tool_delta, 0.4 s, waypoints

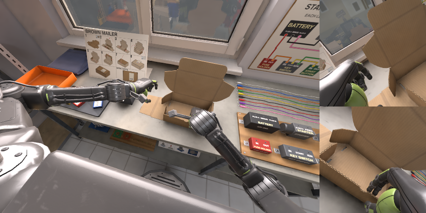R 156 534 280, 1 100 -2, 33 1 94, 18, tips 15 30 124, 24 63 126, 6 64 125, -10 40 66, -21 39 60. L -35 473 417, 34 92 18, -44 33 -83, 40, tips 15 -9 120, 15 -85 119, 6 -44 74, -10 -41 66, -22 -39 60. Base. Head 16 54. Camera 595, 0 81 58, 100 0 0

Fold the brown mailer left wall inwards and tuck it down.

R500500500500500500486t500505500i500490500m500493500r500500500l500500500 L496484515500508535502t499501497i500499499m500500499r500500499l501500500
